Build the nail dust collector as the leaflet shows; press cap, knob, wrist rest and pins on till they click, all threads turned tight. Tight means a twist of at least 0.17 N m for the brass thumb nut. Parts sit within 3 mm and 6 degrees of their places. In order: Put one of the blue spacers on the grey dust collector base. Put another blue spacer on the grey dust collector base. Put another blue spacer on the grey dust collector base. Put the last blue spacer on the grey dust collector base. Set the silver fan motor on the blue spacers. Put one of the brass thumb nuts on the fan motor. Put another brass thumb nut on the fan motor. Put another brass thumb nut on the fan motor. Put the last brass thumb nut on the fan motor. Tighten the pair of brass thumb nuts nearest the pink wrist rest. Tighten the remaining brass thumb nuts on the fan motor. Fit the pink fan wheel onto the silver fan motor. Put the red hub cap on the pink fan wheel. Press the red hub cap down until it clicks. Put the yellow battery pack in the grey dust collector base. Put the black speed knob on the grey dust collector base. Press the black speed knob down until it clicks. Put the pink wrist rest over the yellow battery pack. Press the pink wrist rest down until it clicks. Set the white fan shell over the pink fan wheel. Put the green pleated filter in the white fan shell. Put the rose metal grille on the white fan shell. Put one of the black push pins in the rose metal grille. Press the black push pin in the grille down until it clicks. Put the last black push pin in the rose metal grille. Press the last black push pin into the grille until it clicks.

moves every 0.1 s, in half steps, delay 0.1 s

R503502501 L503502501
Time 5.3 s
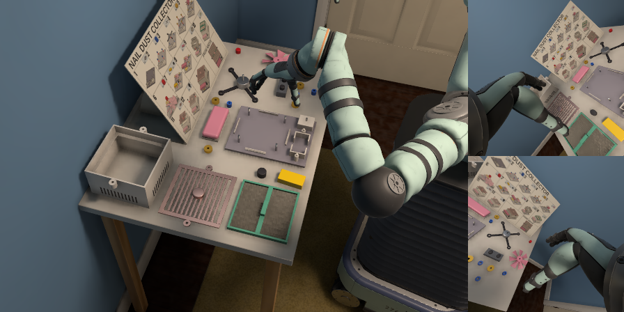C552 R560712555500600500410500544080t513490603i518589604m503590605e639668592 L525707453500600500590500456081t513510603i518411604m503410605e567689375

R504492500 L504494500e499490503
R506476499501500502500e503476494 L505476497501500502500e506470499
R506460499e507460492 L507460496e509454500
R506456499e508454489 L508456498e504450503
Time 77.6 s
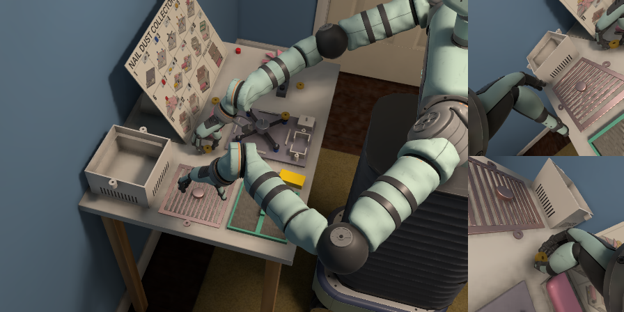C552 R484788480500600499403500475016t513525604i520553605m505555605e568728525 L484761424500600500596500470081t513510603i518411604m503410605e553710359

R514462504500498500500e494484531
R541452512500494500500
R571450521503490501500
R588462527503488501500
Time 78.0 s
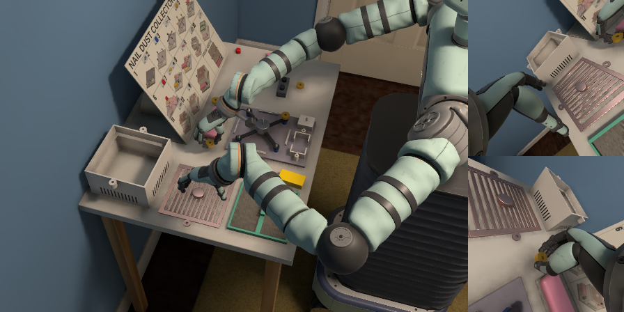C552 R487781481500600500404500473016t513525604i520553605m505555605e568727533 L484761424500600500595500470081t513510603i518411604m503410605e553709359

R589476525500488500500
R566494517500492500500
R540506510502496499500
R518508504
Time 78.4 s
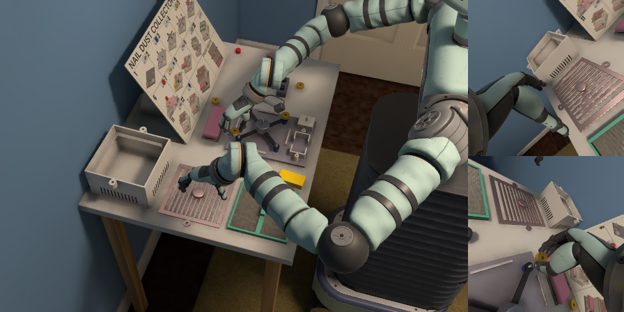C552 R503775485498600501406499466016t513525604i520553605m505555605e574731551 L484761424500600500595500470081t513510603i518411604m503410605e553709359

hold
hold
hold
hold
hold
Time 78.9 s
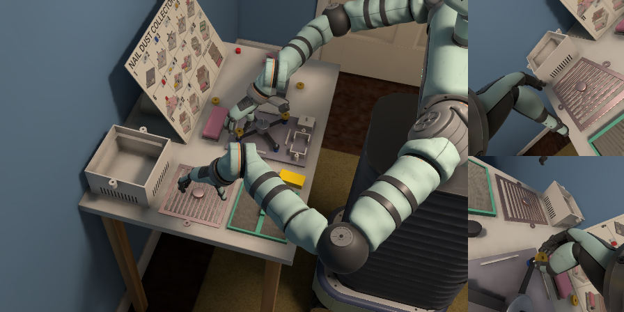C552 R506776486499600502406499465016t513525604i520553605m505555605e575731552 L484761424500600500596500470081t513510603i518411604m503410605e553710359

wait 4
R501502502
hold
hold
R503500501
hold
hold
R502502504498500501500
R502506504
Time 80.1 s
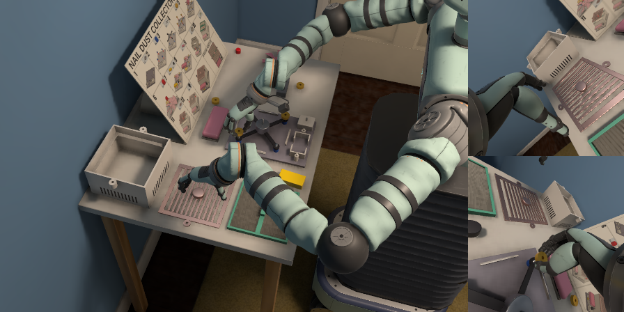C552 R506776486499600502406500465016t513525604i520553605m505555605e575731552 L484761424500600500596500470081t513510603i518411604m503410605e553710359

R501510502
R503512501
R503512501
R503512501
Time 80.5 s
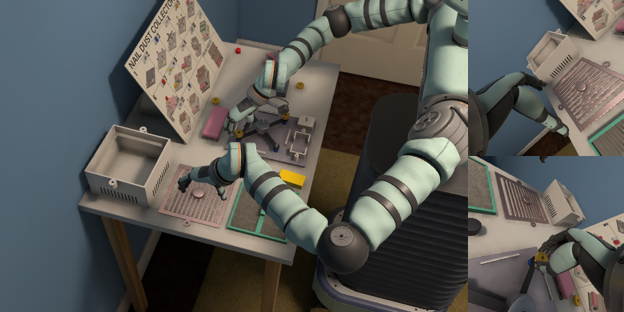C552 R506778486499600501406499465016t513525604i520553605m505555605e575732552 L484761424500600500595500470081t513510603i518411604m503410605e553710359

R503508501
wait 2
Rt500508498i499495499m501496499
Rt500501500i500499500m500499500
Rt500499500i500501500m500501500
R501500502t500499500i500502500m499501500
R503498501t500498500i500502500m500502500
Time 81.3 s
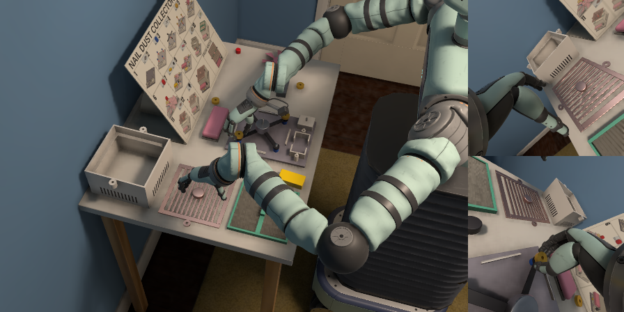C552 R506779486499600501406499465019t513523604i521554605m505556605e576733552 L484761424500600500596500470081t513510603i518411604m503410605e553710359

R503498501t500498500i500503500m500503500
R501494502t500493500i500507500m500507500
R503490501t500494500
R503486501m500504500
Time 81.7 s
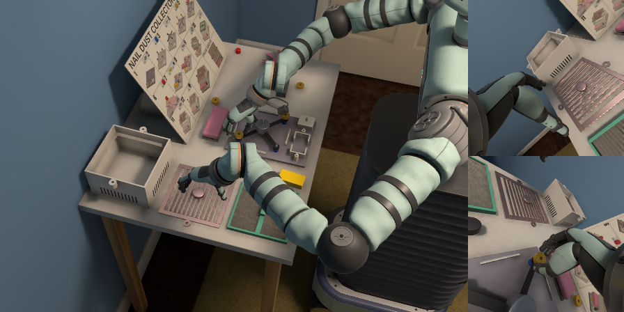C552 R505778486499600501406499465028t513519604i521559605m505560605e575732552 L484761424500600500595500470081t513510603i518411604m503410605e553710359

R503484501i499502500
R501490502m501500500
R501496502t500499500
hold
